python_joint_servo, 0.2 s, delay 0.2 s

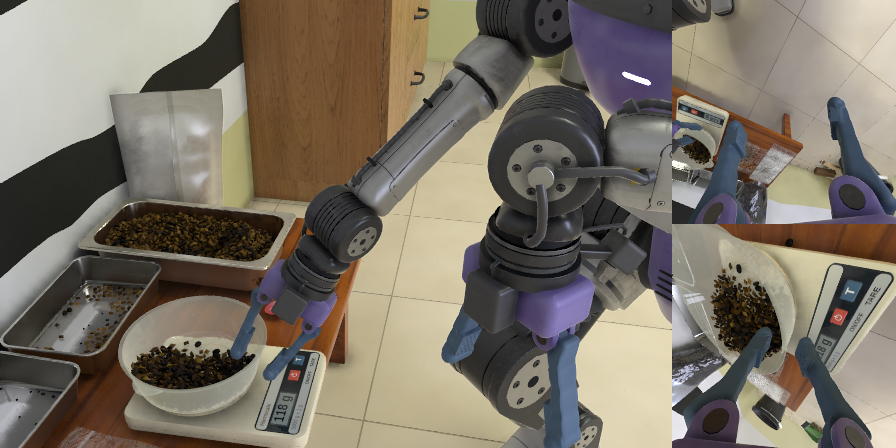R joints 3 -5 10 50 -25 -21 -32, 427 -296 84, 50 -17 -85, -54 70 -46, 32. L joints 17 6 -56 84 18 -89 54, 353 26 258, 0 0 -100, 0 100 0, 100. Torso joints 167. Camera 674 275 636, -46 -73 -51, -84 54 -1
right.servo_j([0.044, -0.080, 0.178, 0.869, -0.442, -0.373, -0.560])
right.gripper.move(0.032)
left.servo_j([0.302, 0.112, -0.974, 1.467, 0.311, -1.551, 0.937])
left.gripper.move(0.100)
torso.move(0.167)

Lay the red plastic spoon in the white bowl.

right.servo_j([0.024, -0.081, 0.169, 0.906, -0.427, -0.391, -0.570])
